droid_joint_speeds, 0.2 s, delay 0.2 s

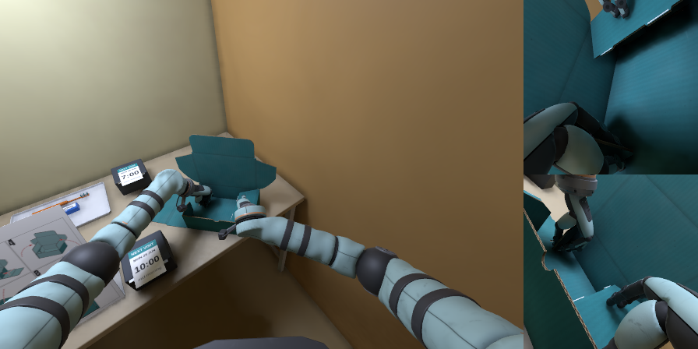R joints 47 13 -58 87 26 -87 89, 506 43 870, 19 1 -98, 97 17 19, 79, tips 14 -7 104, 19 79 107, 4 89 104. L joints 48 25 -26 47 80 -65 -33, 609 201 814, 5 9 -99, -58 81 4, 0, tips 10 -31 103, 17 -38 104, 4 -44 101. Torso joints 306. Base. Head -2 40. Camera 109 -3 1440, 72 -3 -69, -3 -100 0

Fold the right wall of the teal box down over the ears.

[0.07, 0.48, -0.22, 0.17, 0.35, 0.94, -1.21, 0.02, 0.000, 0.000, 0.000, -0.006, 0.024, -0.007, -0.001, -0.006, 0.001, -0.02, 0.01, 0.00, 0.04, 0.00, -0.01, 0.03, 1.00, 0.000, 0.000, 0.000, 0.000, 0.000, 0.000, 0.000, 0.000, 0.000, 0.001, 0.000, 0.000, 0.00, 0.00, 0.00]
